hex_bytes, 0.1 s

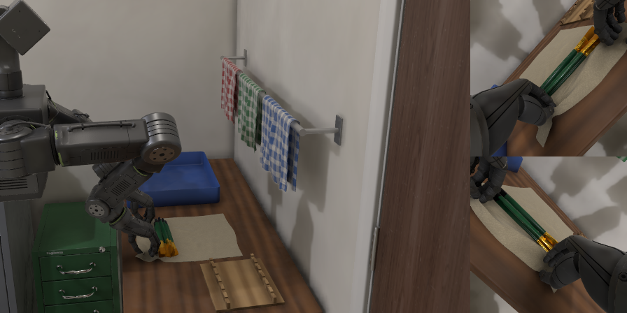R -236 770 1393, 7 100 2, 96 -7 29, 15, tips 13 28 103, 18 56 105, 3 57 105, -11 57 102, -23 59 92. L -267 769 1566, 0 100 0, -100 0 -6, 0, tips 13 -42 100, 19 -48 105, 4 -47 105, -10 -42 102, -23 -44 92. Base. Camera 781, 1 33 94, 100 -2 0

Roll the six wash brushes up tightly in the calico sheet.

8008057FD800800800C7380684D7EF7FE7D97F78077EC7F68007D18008007CF800800800800800800800FFF800800800800800800800800800800800800800800800800800800
